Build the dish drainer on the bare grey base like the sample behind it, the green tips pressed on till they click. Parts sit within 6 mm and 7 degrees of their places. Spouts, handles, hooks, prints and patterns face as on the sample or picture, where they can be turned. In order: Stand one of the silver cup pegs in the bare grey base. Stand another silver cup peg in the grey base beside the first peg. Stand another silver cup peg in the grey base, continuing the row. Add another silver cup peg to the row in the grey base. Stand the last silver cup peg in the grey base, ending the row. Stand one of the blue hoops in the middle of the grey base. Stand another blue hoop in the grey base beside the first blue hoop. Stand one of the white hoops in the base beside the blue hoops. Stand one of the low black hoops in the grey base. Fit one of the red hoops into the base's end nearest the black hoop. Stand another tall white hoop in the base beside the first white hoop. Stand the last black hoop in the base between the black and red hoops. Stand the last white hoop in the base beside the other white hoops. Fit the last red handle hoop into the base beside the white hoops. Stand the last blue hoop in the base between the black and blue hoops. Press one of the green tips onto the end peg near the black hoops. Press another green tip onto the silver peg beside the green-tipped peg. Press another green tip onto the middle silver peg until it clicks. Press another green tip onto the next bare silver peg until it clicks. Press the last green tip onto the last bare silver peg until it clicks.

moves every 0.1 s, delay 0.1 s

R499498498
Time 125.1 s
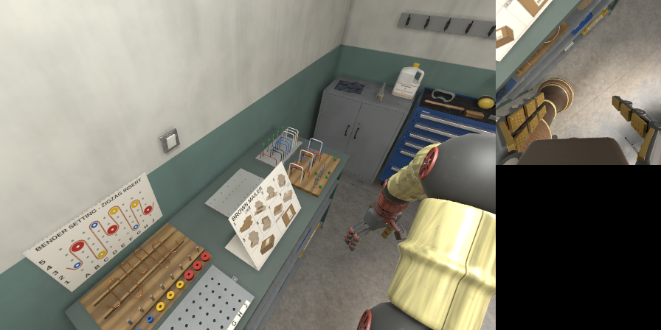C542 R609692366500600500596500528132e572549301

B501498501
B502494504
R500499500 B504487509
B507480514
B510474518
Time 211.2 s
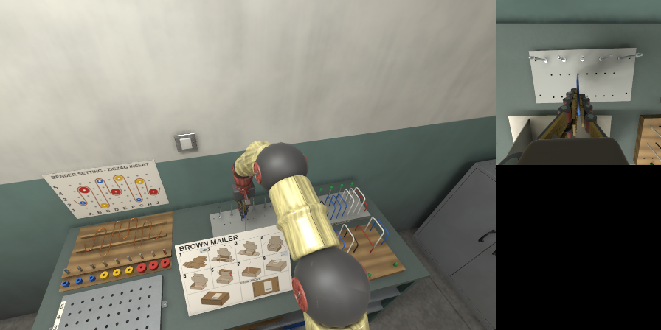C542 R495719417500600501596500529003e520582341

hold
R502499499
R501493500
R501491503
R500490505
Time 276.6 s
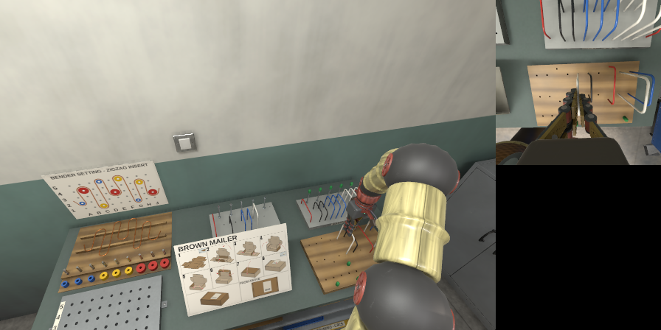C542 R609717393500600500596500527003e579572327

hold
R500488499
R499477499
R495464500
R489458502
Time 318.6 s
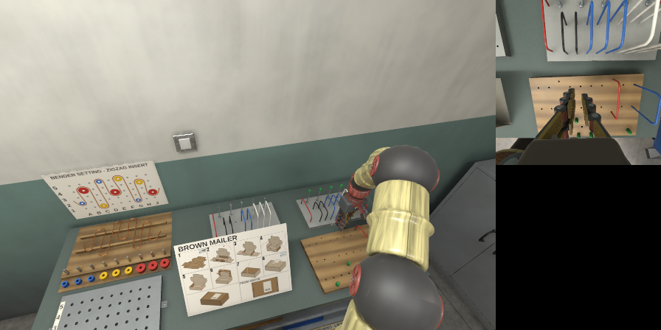C542 R608721402499600499596501527014e579579333

R549508494
R542510494
R533511495
R521510497
R511508499
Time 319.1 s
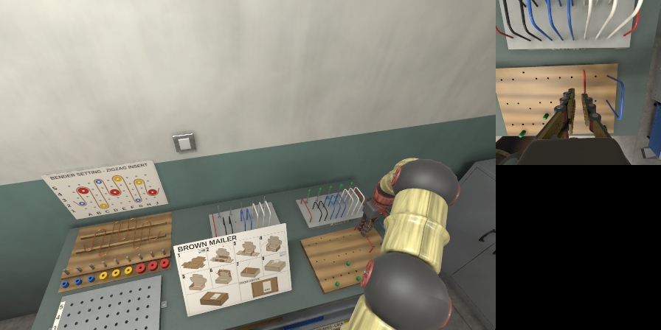C542 R632727400499600499596501527014e592588334

R503505499
hold
hold
hold
hold
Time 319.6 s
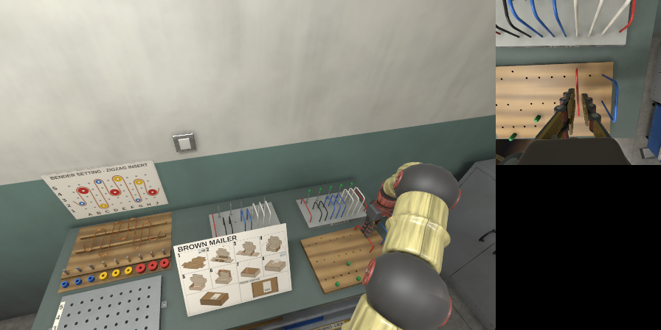C542 R635730400500600499596500527014e594591334

hold
R499497498
R498496498
R498497498
hold
hold
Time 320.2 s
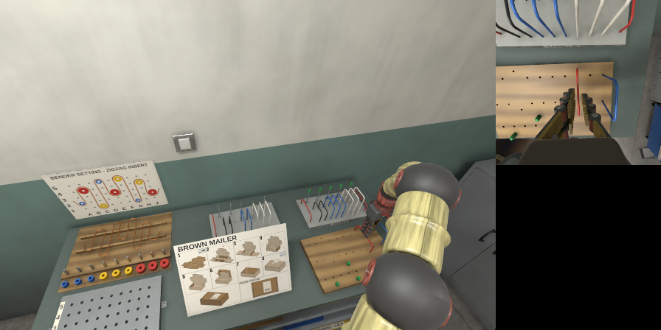C542 R635730400500600500596500527014e594590334

hold
R499506499
R499514499
R499515499
R499510500
R499504498
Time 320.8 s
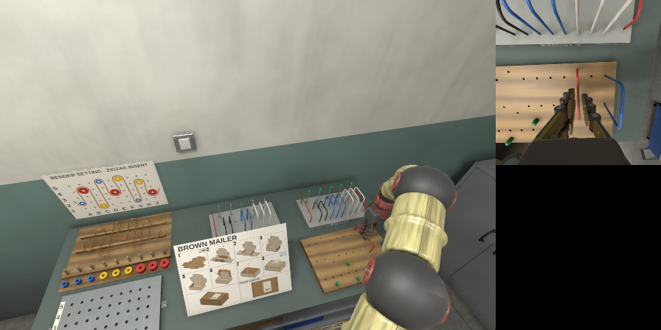C542 R635735400500600499596500527014e595594336

R499499498
hold
hold
R499498499500500500486
hold
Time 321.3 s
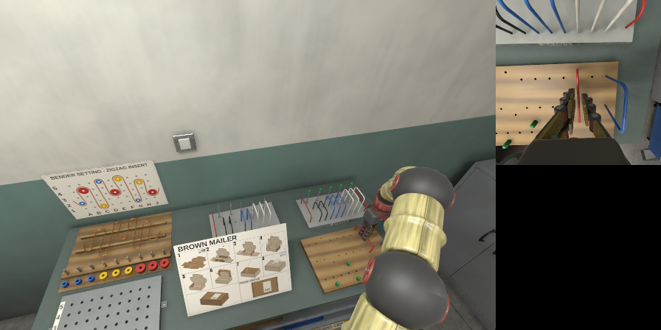C542 R635737400500600499596500527014e595595336

hold
hold
hold
hold
hold
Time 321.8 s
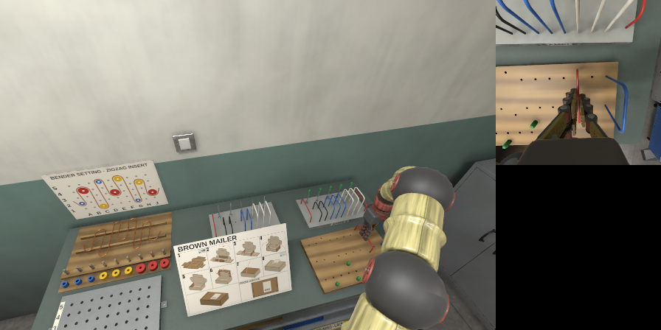C542 R635737400500600499596500527004e595595336

hold
hold
hold
hold
hold
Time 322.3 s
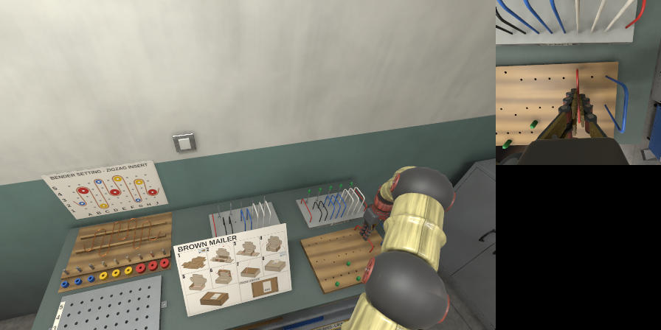C542 R635737400500600499596500527003e595595336

R500489499
R500477499
R498463499
R494455498
R481456498
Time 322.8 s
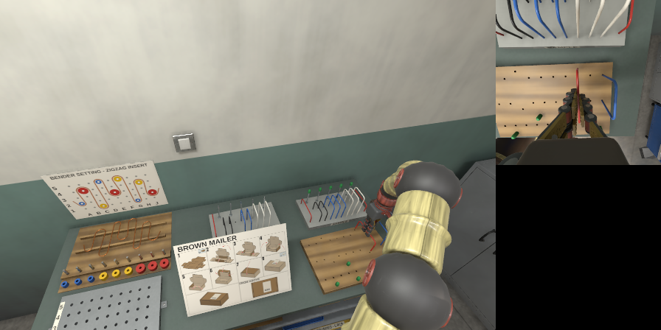C542 R634726400501600500596500527003e593589333

R465466497
R453479498
R449488500
R447495502
R447498504
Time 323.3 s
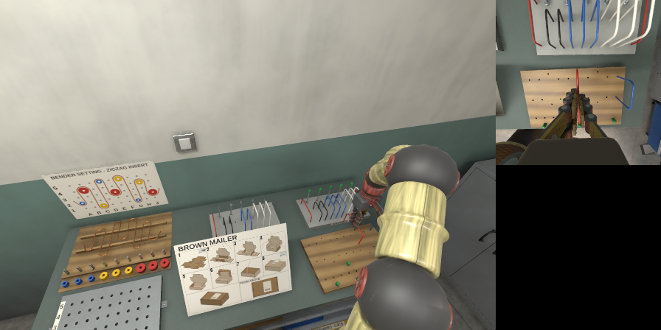C542 R613713400501600500596499527003e581575330

R448498506
R449497509
R448498511
R448498514
R450498516
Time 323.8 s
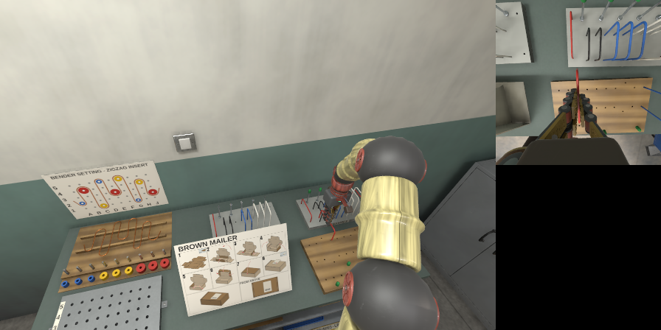C542 R585713405501600499596499527003e567571331

R451498518
R452498521
R453498523
R454498525
R455498527
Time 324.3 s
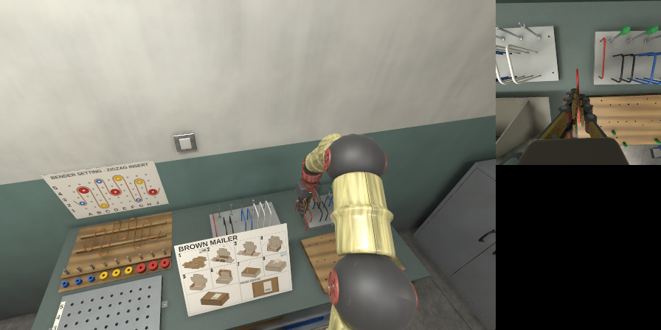C542 R559713416501600499596499527003e554574337

R457500528
R458502530
R462510529
R468519527
R480527517
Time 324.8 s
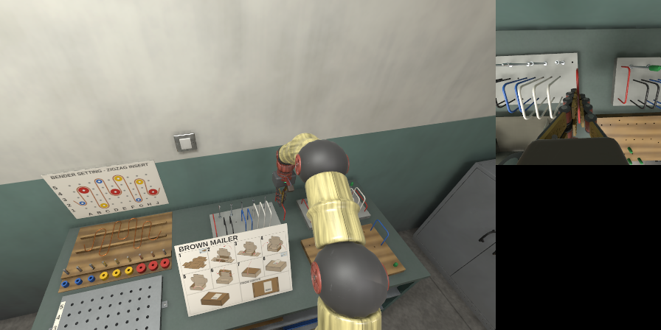C542 R537716432501600499596500527003e542584346

R491529508
R498523501
R501515498
R501506498
hold
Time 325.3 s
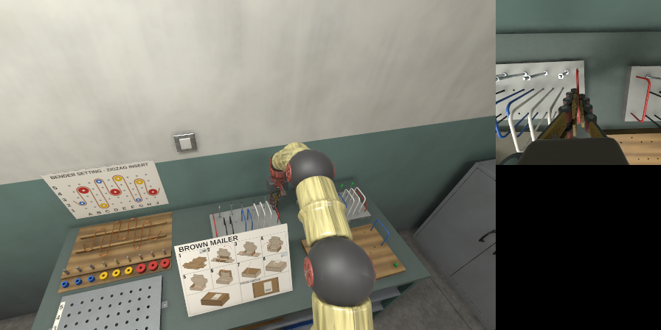C542 R533729435500600499596500527003e539595351

hold
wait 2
R501498499
hold
R501498499
hold
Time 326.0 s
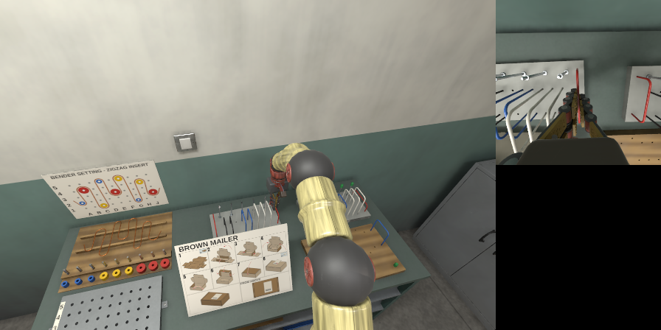C542 R533729435500600500596500527003e539596352

hold
hold
R501500496
R501501493
R501501493
R501501496
